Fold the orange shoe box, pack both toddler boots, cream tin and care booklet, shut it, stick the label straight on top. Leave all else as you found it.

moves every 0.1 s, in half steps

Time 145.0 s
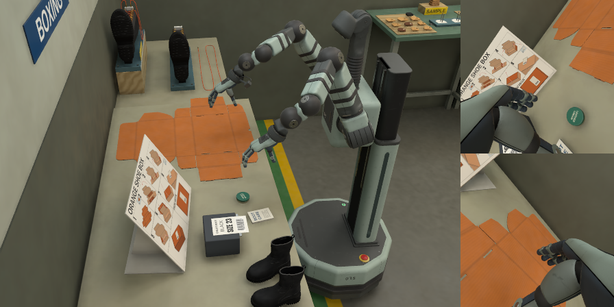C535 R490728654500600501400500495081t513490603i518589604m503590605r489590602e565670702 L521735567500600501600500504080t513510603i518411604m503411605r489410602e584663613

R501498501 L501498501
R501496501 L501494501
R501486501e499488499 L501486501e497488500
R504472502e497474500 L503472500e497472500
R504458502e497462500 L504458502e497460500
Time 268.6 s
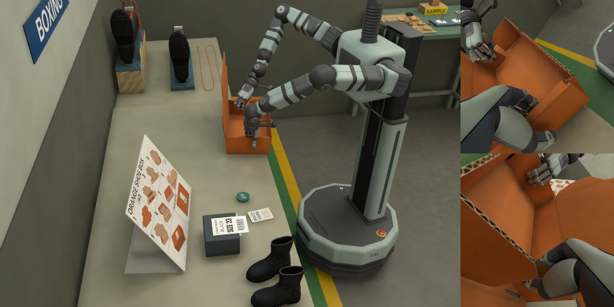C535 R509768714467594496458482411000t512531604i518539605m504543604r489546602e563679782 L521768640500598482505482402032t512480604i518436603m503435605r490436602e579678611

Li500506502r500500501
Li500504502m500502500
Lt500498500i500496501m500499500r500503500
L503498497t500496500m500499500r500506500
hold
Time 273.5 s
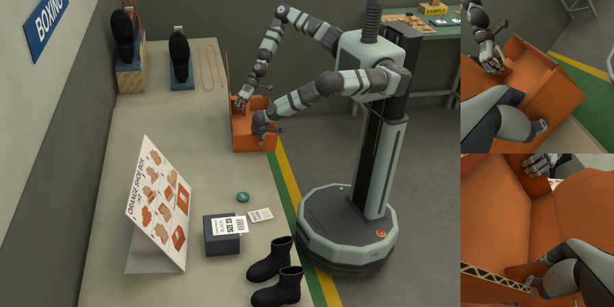C535 R510768714467594496458482411000t513531604i518540605m503542603r490544601e564679782 L528768642500600500506500400004t513462602i518446605m504445604r490444601e583679600

L503508500t499489496i499511497r500501500
Rm501495498 L503514497t499491497i499510497m500506498
L503520497t499491497i499508497m500505498
L503526497t500491497i499507498m500504499
Rm500494496 L504530496t500491496i500506498m500503499r500500501
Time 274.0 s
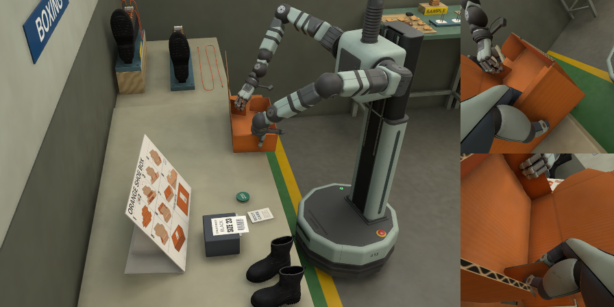C535 R510768714467594496458482411000t513531604i518540605m504542604r490544601e563679782 L528771642500600501506501400005t512464604i517447604m503446604r490445601e582681600

L504530496i500505499
L503526497t502492497m501502500
Ri497480489m501496498 L503526497r500501500
L504526496
L506526495
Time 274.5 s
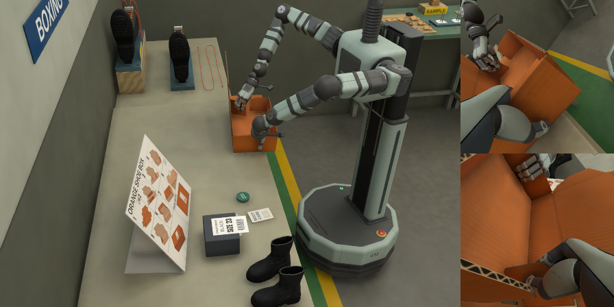C535 R510768714466594496458482411000t513531604i518540605m503543604r490544601e563679782 L527774643499600501505501400005t512465604i518447604m504446604r490445602e582684601

Lt502489496i499504499m499501500r500501500
Rm501494497 L506524495
hold
Lr500501500
hold
L506526495
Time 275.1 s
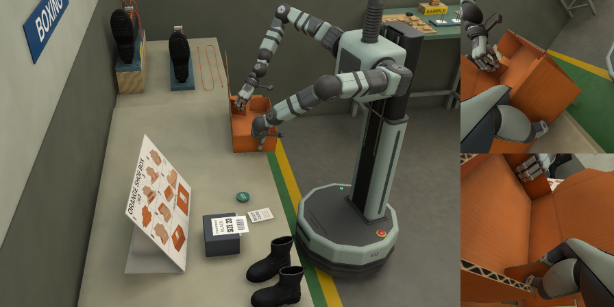C535 R510768714466594496458482411000t513531604i518540605m503542604r490544601e563679781 L527774643499600500505500400005t512465604i517447604m503446604r490446602e582684601

L506532495r500501500
L506534495
L507534493r500501500
hold
Lr500501500
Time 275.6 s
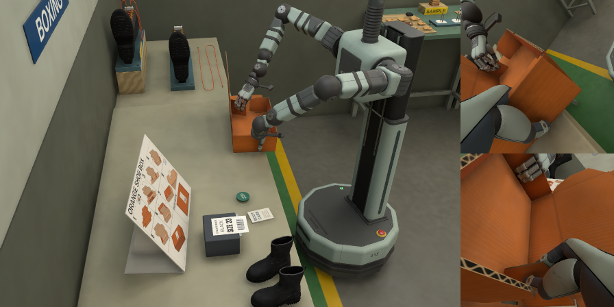C535 R510768714466594496458482411000t512531604i518540605m503542604r490544601e563679781 L527774643498600500505500400005t513465604i517448604m503446604r490446602e581685602

hold
hold
Rt503514495i499489495m500497498r500499499 Lt501494498i500502500
Rt500499500i500499500m500499500r500499500 Lt500500499i500501500m500501500r500500499
Ri501500500m500501500r500501500 Lt500501500i500499500m500499500r500499500
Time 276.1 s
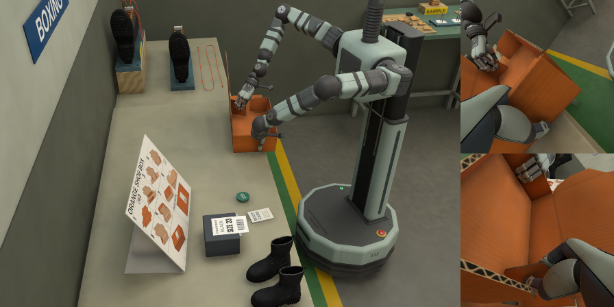C535 R510768714467594496458482411000t512530604i515540605m503542604r490544601e563679781 L527775643498600500505500400006t513466604i517448605m503447604r490447602e581685602

Ri502501500
Rt501500500m500502500r500502500 Lt501500500i500498500m500498500r500498500
Ri500502501m500502500r500502500 Lt500501500i500498500m500498500r500498500
Rt501497499i501508501m500505500r500505500 Lt500505500i500495500m500495500r500495500
Rt501493499i501516499m500509500r500508501 Lt500514500i500490501m500491501r500492500
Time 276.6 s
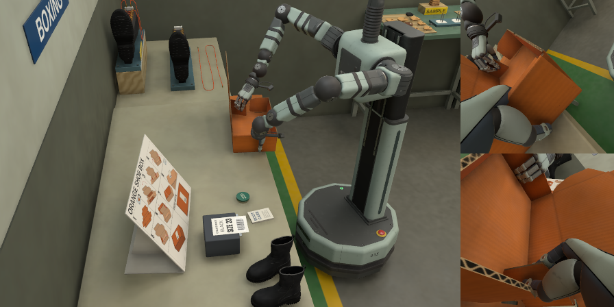C535 R510768714466594496458482411006t512527604i517543606m503546604r490548601e563679781 L527775643498600501505501400014t512470604i517444604m503443604r490443602e581685601

Rt501489499i501519499m500512501r500511501 Lt500518500i500487501m500488501r500490500
Rt500489500i500516499m500513501r500512501 Lt500517500i500486500m500487500r500489500
Rt500489501i500513500m500513501r500512500 Lt500514500i500487500m500487500r500488500
Rt500490500i500511500m500512500r500513500 Lt500512500i500488500m500488500r500488500
Rt500489500i500511500m500512500r500512500 Lt500512500i500489500m500488500r500488500
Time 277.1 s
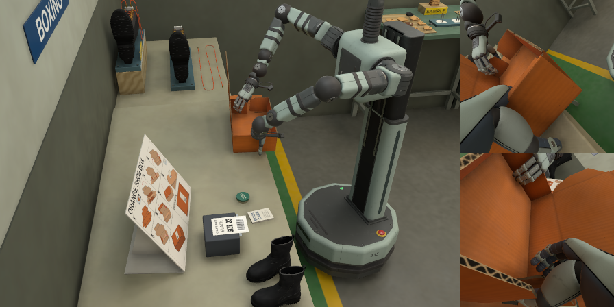C535 R510768714466594496458482411039t513512605i518564605m503564605r490564602e563679781 L527775643498600501505501400053t512491604i517425605m503425605r490427602e581685601

Rt500489500i500511500m500512500r500513500 Lt500512500i500489500m500489500r500490500
Rt500488500i500511500m500512500r500512500 Lt500512500i501489499m500488500r500489500
Rt500488500i500511500m500512500r500511500 Lt500512499r500490500
Rt500488499i500511500m500511500r500509500
Rt500491499i500509500m500511500r500508500
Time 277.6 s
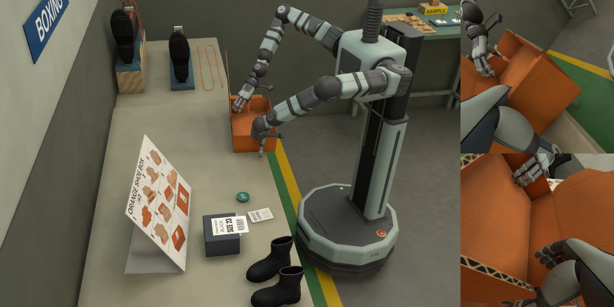C535 R510768714466594496458482411078t512493604i518584605m503583605r489583602e563679781 L527775643498600501505501400080t512509604i518411604m503410605r490411602e581685601

Rm500508500r500506500
Ri500504499r500506500
hold
Rr500502500
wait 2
L507526490
L507520490
L506512492
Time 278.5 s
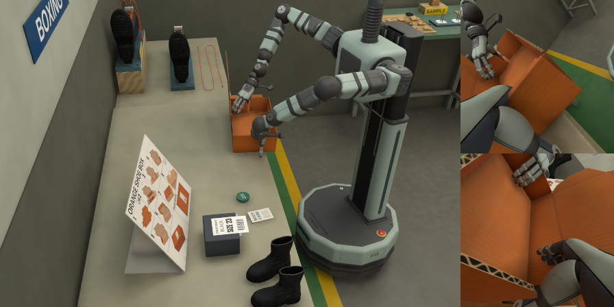C535 R510768714466594496458482411081t513490603i518589604m503589605r489590602e563679781 L527775643499600501505501400080t512510603i518411604m503410605r490410602e582685601

L507502493
L506482495
L503454494
L499430499500500500500
L496420501
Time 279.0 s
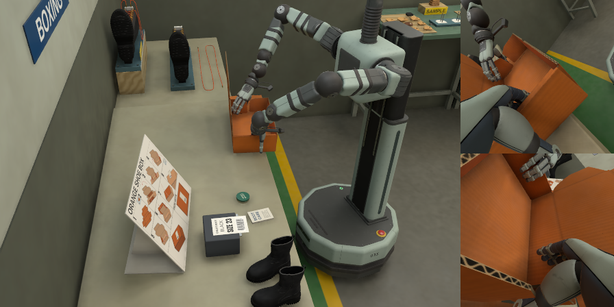C535 R509768713467594496458482411081t513490603i518589604m503589605r489590602e564679782 L527767642500600500506500400080t512510603i518411604m503410605r490410602e583678600

L493422504
L491424503
L493442501
L497470500
hold
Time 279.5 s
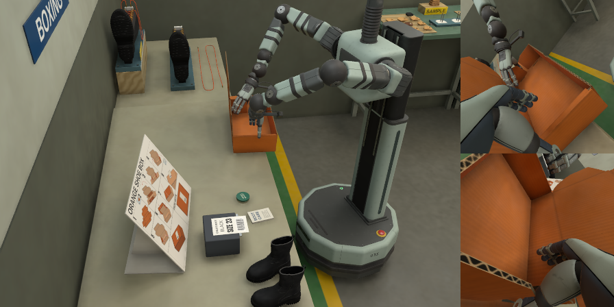C535 R510768714467594496458482411081t513490603i518589604m503589605r489590602e564679782 L525751643500600500506500400080t512510603i518411604m503410605r490410602e585669601

hold
hold
hold
R504456499 L522498474500484500500
R510416493499496499500 L540494449500470500500e541476439
R528406474492488497500 L551490435501462501500
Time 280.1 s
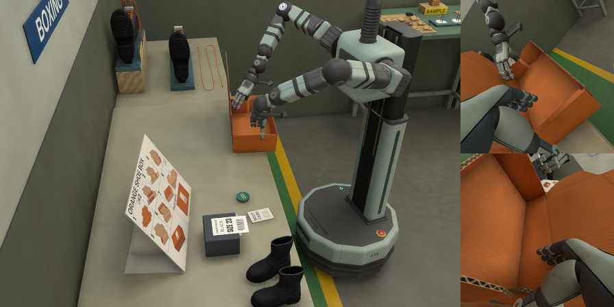C535 R510760713467594496459481411081t513490603i518589604m503589605r489590602e568675785 L528750638500600500516500401080t512510603i518411604m503410605r490410602e589666595

R547428453487480493500 L551490438501462501500
R558452439482474490500e507496504 L550494439500462500500
R564466434481472488500e497500497 L546494440499462499500
R568472433481470488500e490500493 L547494439499462499500
R569470430479470489500 L548492441500462500500
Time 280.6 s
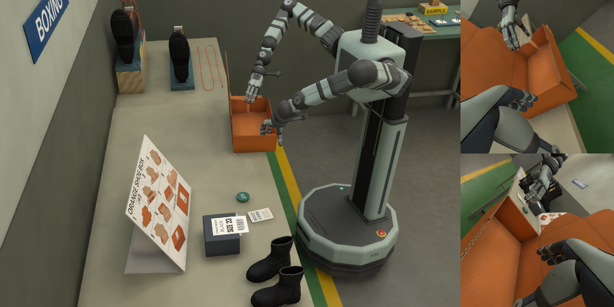C535 R525747698478595476477471407081t513490603i518589604m503589605r489590602e570673786 L540748622500600500548500413080t512510603i518411604m503410605r490410602e605660579

R570472428479470489500 L550492439500462500500
R569472427478468488500 L550492439500462500500
R567472428478468488500 L547492439500462500500
R563476435481472488500 L547492439500462500500
R541484459487482493500 L548492441500462500500
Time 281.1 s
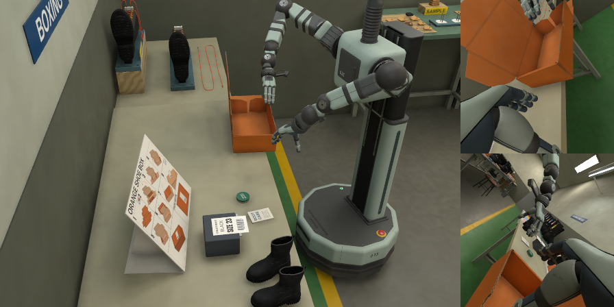C535 R543740679498589455499455411081t513490603i518589604m503589605r489590602e563672779 L552746606500600500575500434080t512510603i518411604m503410605r490410602e624657569

L548492441500462500500
R503498500 L548492441500462500500e574512474
L545492446500466500500e570516478
L529494467500478500500e540512490
Le511502498
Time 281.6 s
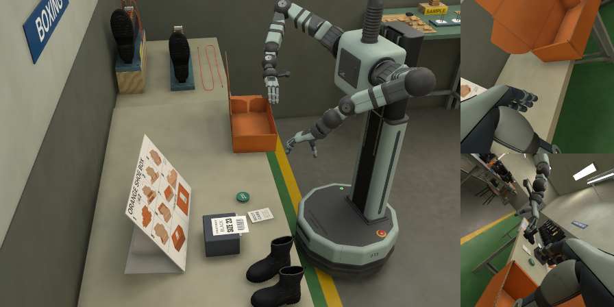C535 R545739677501588453501453412081t513490603i518589604m503589605r489590602e562672778 L563745592499600500592501460080t512510603i518411604m503410605r490410602e642660563

hold
hold
hold
hold
L504498502
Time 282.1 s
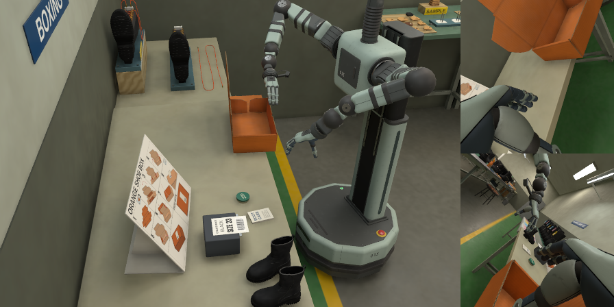C535 R545740677501588453501453412081t513490603i518589604m503589605r489590602e562672778 L563745592500600500592500460080t512510603i518411604m503410605r490410602e642660563

L503498503
hold
hold
R503500503
hold
B500497496
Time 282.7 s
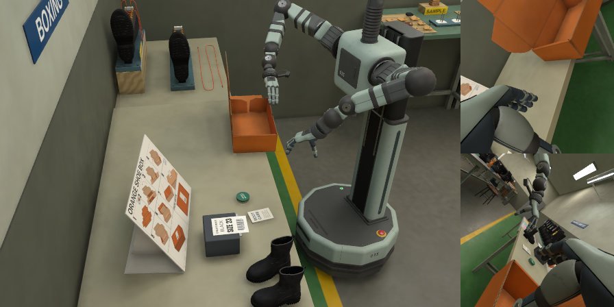C535 R545740677501588453501453412081t513490603i518589604m503589605r489590602e562672778 L563745592500600500592500460080t512510603i518411604m503410605r490410602e642659563

B500487484
B500473468
R498500510 L498498510499500499500 B500459451
B500448439
B499442431
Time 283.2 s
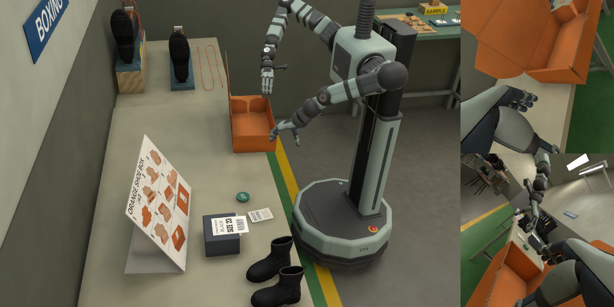C535 R541740699496588454491453412081t513490603i518589604m503589605r489590602e570672804 L550745613500600500587500451080t512510603i518411604m503410605r490410602e621659580

B499440429
B499443432
B499449440
B499460451
B500472466
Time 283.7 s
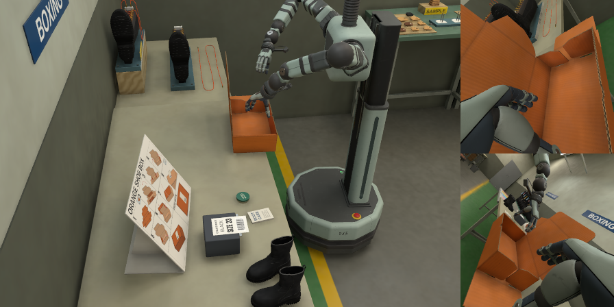C535 R539740754485588455471453417081t513490603i518589604m503589605r489590602e592672845 L528745668500600500573500431080t512510603i518411604m503410605r490410602e591659615

B500487483
hold
hold
hold
hold
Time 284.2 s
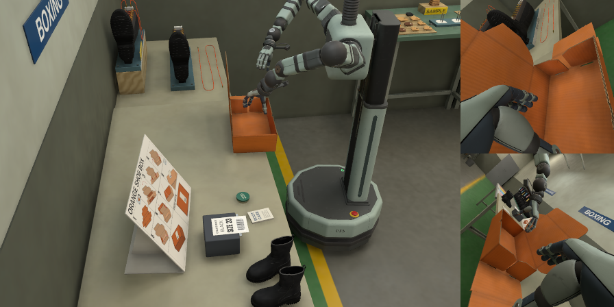C535 R541739761483588457467453418081t513490603i518589604m503589605r489590602e595672849 L525745676500600500570500428080t512510603i518411604m503410605r490410602e588659620

L503496509
hold
hold
hold
R517538509491504505500 L502538496
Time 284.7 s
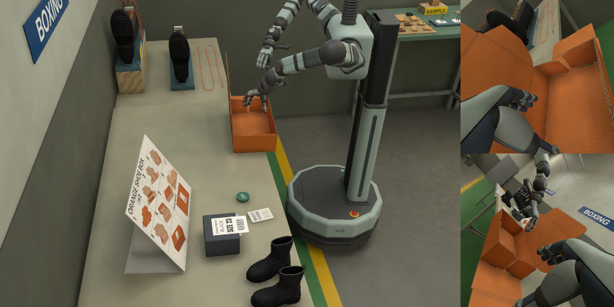C535 R541740762483588456467453418081t513490603i518589604m503589605r489590602e595672850 L526745678500600500570500428080t512510603i518411604m503410605r490410602e587659620

R533580521480510511500 L500578497
R540602528476512512500 L500600500
R539602529476512512500 L500596500
R540600528476510512500 L501584499
R540600525478510512500 L503570497
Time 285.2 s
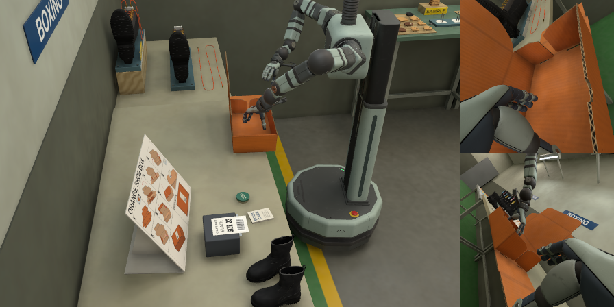C535 R549763768470575441466434433081t513490603i518589604m503589605r489590602e595693852 L525767677501600500570500428080t512510603i518411604m503410605r490410602e577670622

R531602521483508511500 L501550499
R519606515487506507500 L501536499
R507606507 L503528500
R500598503497502500500 L503526500
R499562499 L504522499
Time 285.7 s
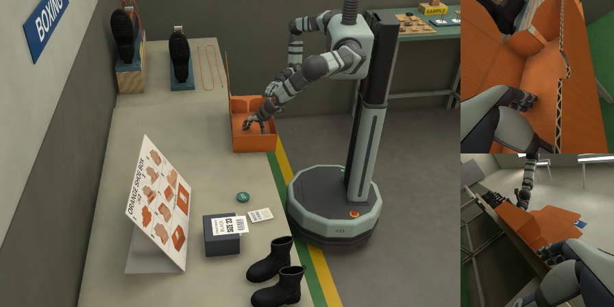C535 R552789770464567435467426442081t513490603i518589604m503589605r489590602e589719843 L525776678498600501570502428080t512510603i518411604m503412604r490410602e573675623

R499526499 L504520496m501498501
hold
Lt501500500m501497501
Lm501496502
Lm501495502
